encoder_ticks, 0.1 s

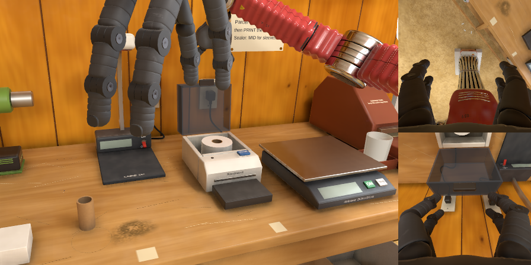R joints 94 50 -59 62 -129 96 137, 681 -562 1053, 35 -34 -87, 70 71 0, 88, tips 19 -52 147, 18 52 147, -18 52 147, -18 -52 147. L joints 131 26 -88 96 -56 103 -15, 428 70 1166, 0 0 -100, 0 -100 0, 126, tips 18 74 147, 18 -74 147, -18 -74 147, -18 74 147. Torso joints 357. Camera 282 330 1243, 39 -85 -36, -90 -43 3
3118,2613,1378,2754,576,3139,3605,88,19,-52,147,18,52,147,-18,52,147,-18,-52,147,3541,2339,1045,3140,1409,3216,1875,126,18,74,147,18,-74,147,-18,-74,147,-18,74,147,357

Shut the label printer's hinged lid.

3141,2558,1368,2591,553,3062,3525,88,19,-52,147,18,52,147,-18,52,147,-18,-52,147,3541,2338,1045,3139,1409,3216,1876,126,18,74,147,18,-74,147,-18,-74,147,-18,74,147,357
